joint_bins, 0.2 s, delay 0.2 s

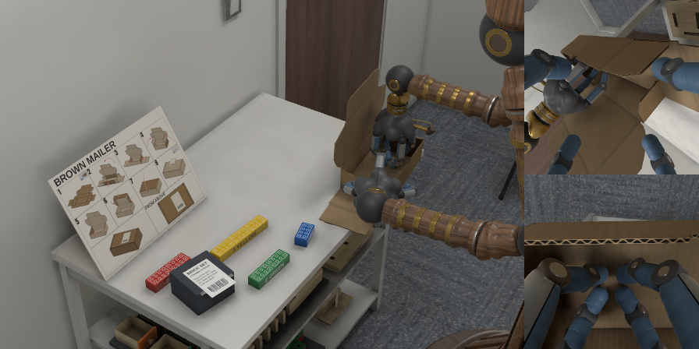R joints -13 10 -1 81 0 -91 -49, 598 -111 21, 0 0 -100, 45 89 0, 19, tips 0 -19 179, 19 0 179, 0 19 179, -20 0 179. L joints 5 -26 7 107 67 -65 -82, 459 106 112, 51 -73 -46, -33 33 -89, 120, tips 0 70 179, 70 0 178, 0 -70 179, -69 0 179. Torso joints 548. Base. Camera -609 1475 1445, 60 -53 -60, -67 -75 -1

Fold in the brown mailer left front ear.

128 128 128 128 128 128 128 40 128 128 128 128 128 128 129 128 129 128 128 128 127 129 120 128 122 136 133 157 128 128 128 128 128 128 128 128 128 128 128 128 128 128 128 128
